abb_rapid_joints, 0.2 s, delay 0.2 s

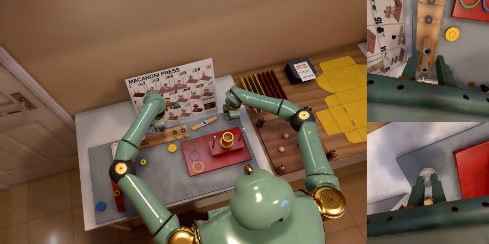R joints 99 20 -100 67 -116 94 -64, 609 -132 49, 0 0 -100, -99 12 0, 14. L joints 110 32 -98 73 132 -108 -22, 608 218 156, 0 0 -100, -99 11 0, 33. Torso joints 253. Base. Camera 75 193 1240, 43 -6 -90, -26 -96 -5
T_ROB_R: MoveAbsJ [98.9,19.7,-100.2,67.0,-116.4,94.3,-64.0], vmax, fine, tool0;
T_ROB_R: g_MoveTo 14.4;
T_ROB_L: MoveAbsJ [109.5,32.0,-97.6,72.9,132.1,-107.9,-21.6], vmax, fine, tool0;
T_ROB_L: g_MoveTo 32.7;
Set_torso [252.9];
Set_base [0.0,0.0,0.0];

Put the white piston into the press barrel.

T_ROB_R: MoveAbsJ [107.7,22.0,-99.9,75.7,-114.0,101.2,-66.6], vmax, fine, tool0;
T_ROB_R: g_MoveTo 0.0;
Set_base [0.1,-0.1,0.0];
